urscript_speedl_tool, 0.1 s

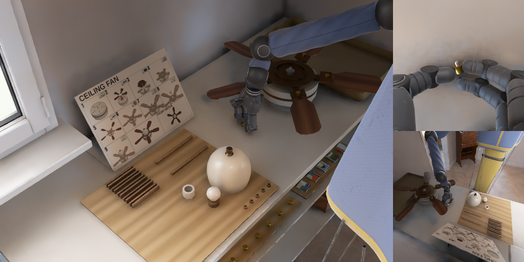R 155 1190 1374, -13 98 12, -31 -16 94, 5, tips 0 -16 158, 15 14 160, -15 9 159. Base. Camera 1996, -2 66 75, 100 3 0

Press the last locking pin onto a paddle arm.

speedl(in_tool([0.000, 0.000, 0.000, 0.00, 0.00, 0.00]), a=5)
rq_move(255)
set_thumb([0.000, 0.011, -0.004])
set_index([0.000, -0.010, -0.004])
set_middle([0.000, -0.018, -0.012])
set_base([0.000, 0.000, 0.00])
